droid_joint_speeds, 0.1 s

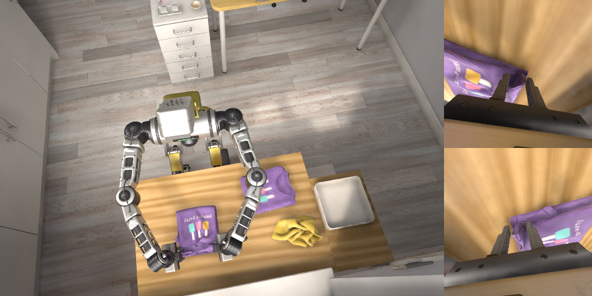R joints 89 12 -89 39 -72 91 -65, 578 -95 32, -17 29 -94, -99 -5 16, 34. L joints 89 14 -87 47 -73 87 -53, 571 74 35, -13 -31 -94, 99 5 -15, 34. Torso joints 230. Base. Camera 723 132 1459, -40 2 -91, 14 99 -4

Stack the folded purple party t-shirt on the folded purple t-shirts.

[0.13, 0.11, 0.03, 0.19, 0.00, 0.02, 0.09, 0.69, 0.13, 0.19, 0.04, 0.32, -0.03, -0.02, 0.13, 0.69, 0.000, 0.000, 0.000, 0.00]
